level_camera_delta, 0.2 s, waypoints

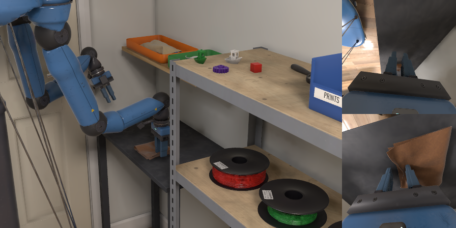R -42 877 1831, -1 100 2, -46 -2 89, 36. L -279 749 2126, 42 89 -15, 82 -31 48, 17. Base. Camera 899, 0 36 93, 100 0 0

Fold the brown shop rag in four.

R506500490 B500500500
